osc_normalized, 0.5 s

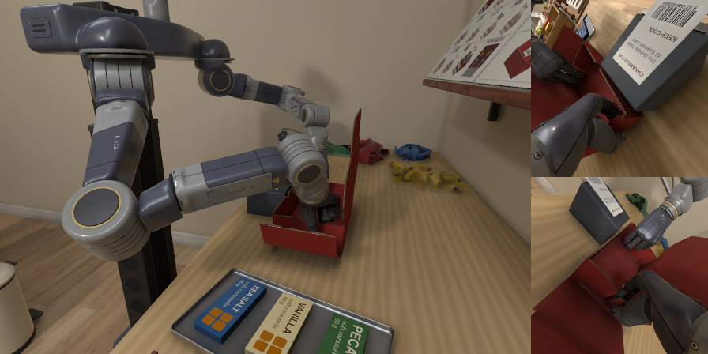R 475 -138 32, 21 0 -98, -1 100 -1, 0, tips 19 38 125, 22 50 124, 6 47 121, -10 43 56, -22 42 51. L 437 87 25, 19 25 -95, 7 96 27, 5, tips 15 -38 122, 23 -58 124, 6 -57 123, -11 -47 61, -22 -42 51. Base. Camera 525 -714 378, -27 90 -34, 96 28 -1

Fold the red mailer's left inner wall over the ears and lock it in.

[0.002, 0.000, 0.000, 0.000, 0.000, 0.000, 1.00, 0.000, 0.000, 0.000, 0.000, 0.000, 0.000, 0.000, 0.000, 0.000, 0.000, 0.000, 0.000, 0.000, 0.000, 0.000, -0.001, -0.002, 0.034, -0.033, 0.002, -0.002, 1.00, -0.005, 0.018, 0.013, -0.002, 0.010, -0.009, -0.004, 0.014, -0.016, -0.001, -0.002, -0.006, 0.000, 0.000, 0.000, 0.000, 0.000, 0.000]
